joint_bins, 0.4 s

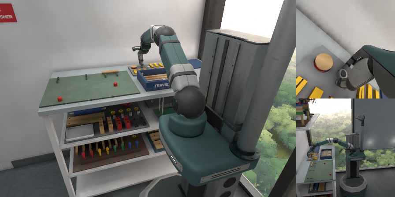R joints 94 53 54 36 0, 24 -754 28, 0 1 -100, -6 -100 -1, 17, tips 15 24 124, 15 68 125, 7 44 65. Torso joints 472. Base. Camera 371 484 460, -27 -83 -49, -95 31 1

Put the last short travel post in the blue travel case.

128 125 123 136 128 47 128 128 128 128 128 128 128 128 131 128 128 128 128
